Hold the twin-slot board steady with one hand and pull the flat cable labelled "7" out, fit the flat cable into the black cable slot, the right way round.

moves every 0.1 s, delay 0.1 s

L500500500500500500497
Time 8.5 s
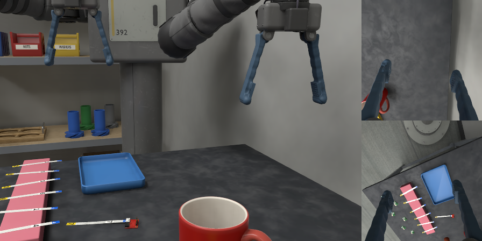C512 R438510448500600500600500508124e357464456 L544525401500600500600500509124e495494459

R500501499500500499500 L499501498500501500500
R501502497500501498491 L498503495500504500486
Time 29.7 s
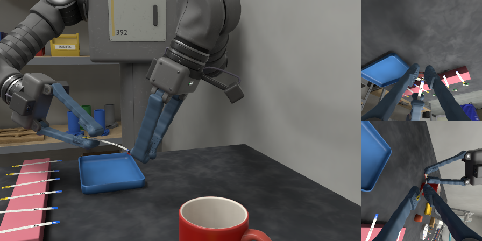C512 R458539392585540465540409492008e358525482 L481545385460591508466493406012e514506460

R466488514 L501510495500489490500
R473488510 L502515493501485485500
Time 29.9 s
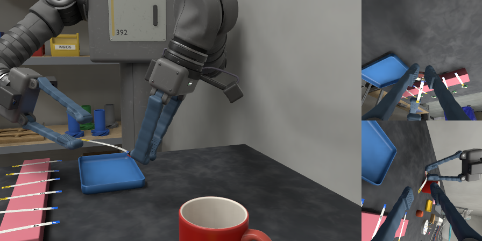C512 R451537395585540465540409492044e352524485 L481546384462592507469494405012e513506461

R481489508 L502519492501481482500
R484490506 L502520491500480480500
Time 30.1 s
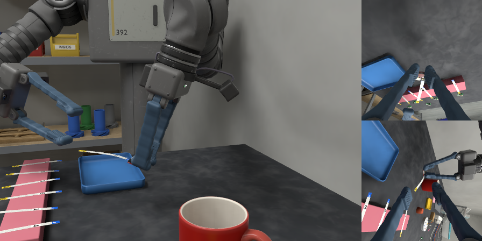C512 R447535396585540465540409492044e348522488 L482549383470595504478497403012e511507461

R489492505 L503523491500480479500
R491494503 L503526492500481480500
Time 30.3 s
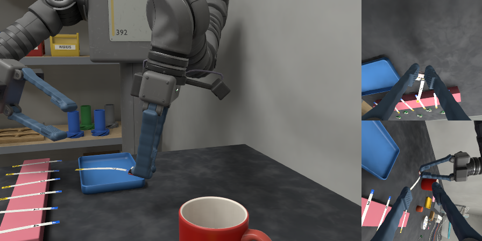C512 R444533397585540465540409492044e345521489 L482553382481598502489500401012e507506461

L502529493500485484500
L501529495499489489500
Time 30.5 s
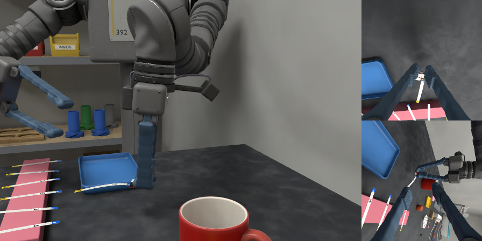C512 R443532398585540465540409492044e344520490 L483557380493600501501501400012e503504461

L501528497499494494500
L500524499
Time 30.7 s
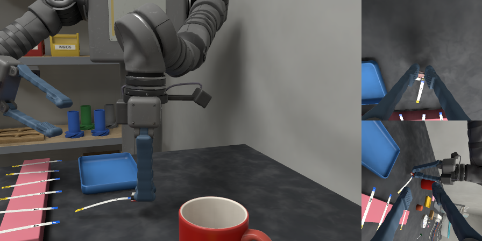C512 R443532398585540466540409492044e344520490 L483562380499600501507501400012e501502461

L500517499
L500511499
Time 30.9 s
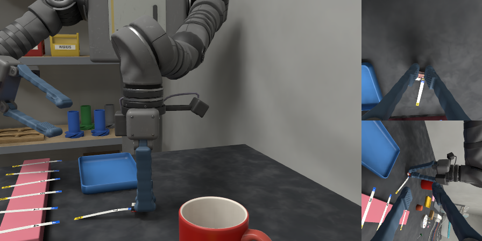C512 R443532398585540466540409492044e344520490 L483566379500600500508500400012e500502461

L500506499
L500503500
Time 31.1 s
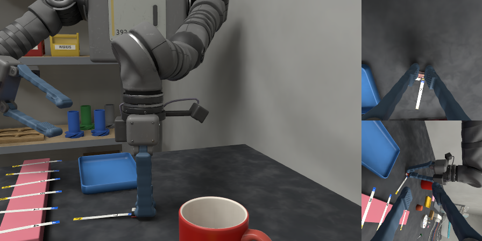C512 R443532398585540466540409492044e344520490 L483568379500600500508500400012e499502461

L500502500
hold
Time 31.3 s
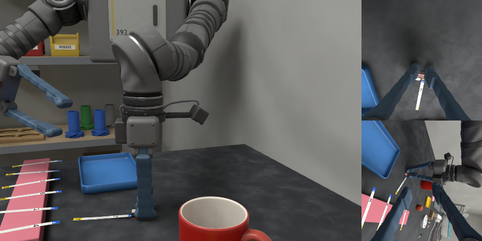C512 R443532398585540466540409492044e344520490 L483569379500600500508500400012e499502461

hold
L500501500500500500512
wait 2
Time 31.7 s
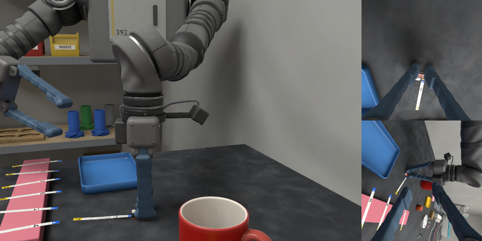C512 R443532398585540466540409492044e344520490 L483569379500600500508500400012e499502461

hold
hold
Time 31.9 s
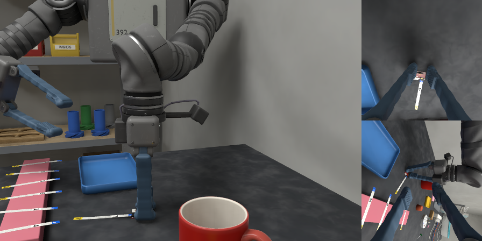C512 R443532398585540466540409492044e344520490 L483569379500600500508500400024e499502461

L500501501
L500500501500500500503
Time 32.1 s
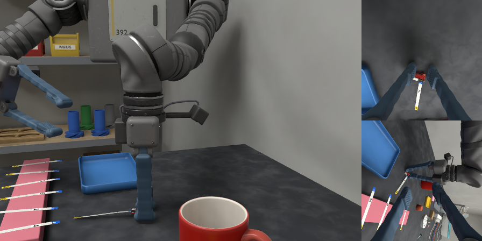C512 R443532398585540466540409492044e344520490 L483569379500600500508500400024e499502461

L500494501
L500485500500500500507
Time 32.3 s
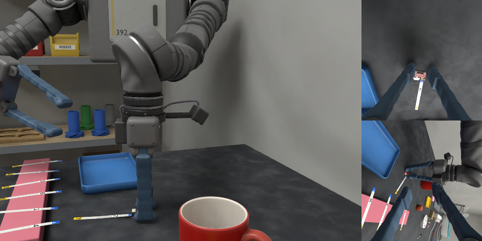C512 R443532398585540466540409492044e344520490 L483569379500600500508500400027e499502461

L500473500e504498498
L500463499500500500507e506496496
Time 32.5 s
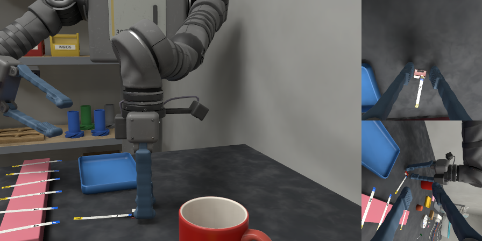C512 R443532398585540466540409492044e344520490 L483566379500600500508500400034e499503461

L501457500
L500456500500500500503
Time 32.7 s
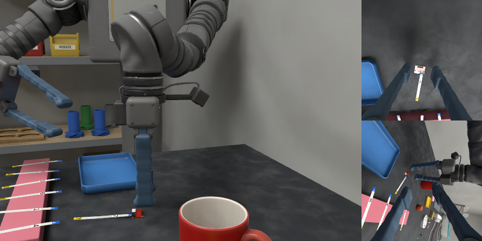C512 R443532398585540466540409492044e344520490 L483559379500600499508499400041e500502461

L500463500
L500472500
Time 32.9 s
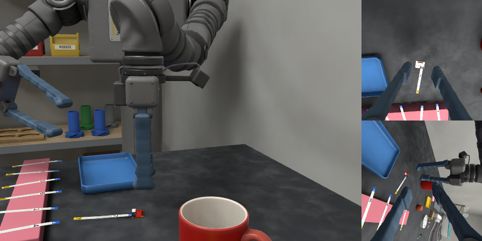C512 R443532398585540466540409492044e344520490 L483552379500600499508499400044e501501460

L500485501
L500493500
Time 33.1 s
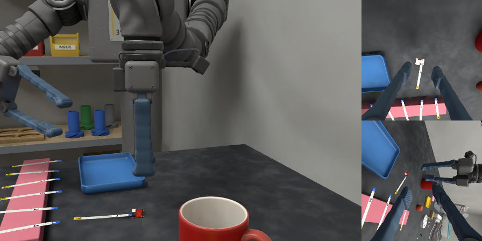C512 R443532398585540466540409492044e344520490 L483547379500600499508499400044e502500459

hold
hold
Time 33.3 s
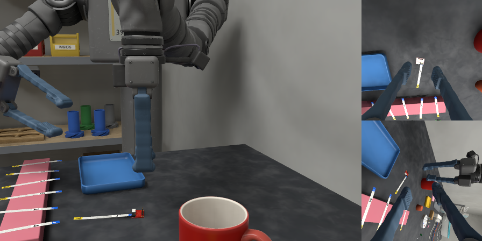C512 R443532398585540466540409492044e344520490 L483546379500600499508499400044e502499459

hold
hold
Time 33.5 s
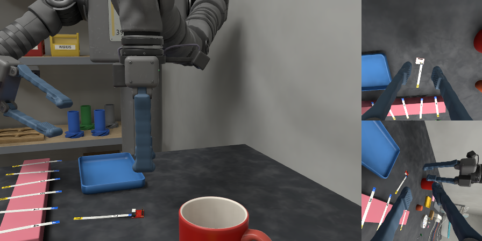C512 R443532398585540466540409492044e344520490 L483546379500600500508500400044e502498459

hold
hold
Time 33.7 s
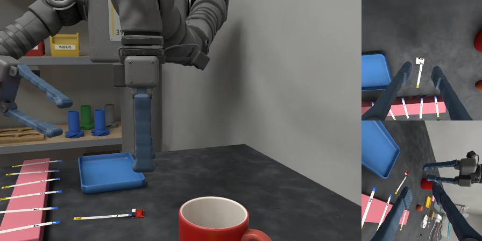C512 R443532398585540466540409492044e344520490 L483546379500600500508500400044e502498459

hold
hold
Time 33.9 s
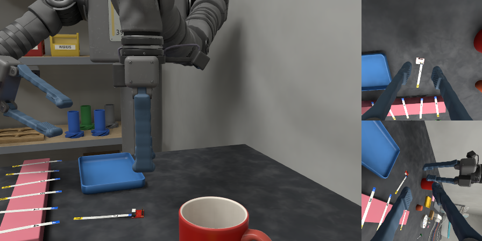C512 R443532398585540466540409492044e344520490 L483546379500600500508500400044e502498459

hold
hold
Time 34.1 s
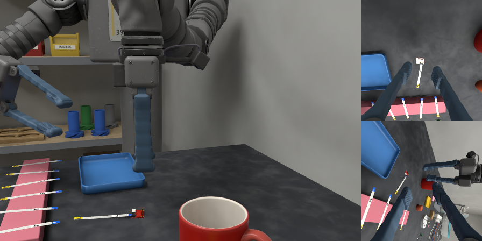C512 R443532398585540466540409492044e344520490 L483546379500600500508500400044e502498459

done
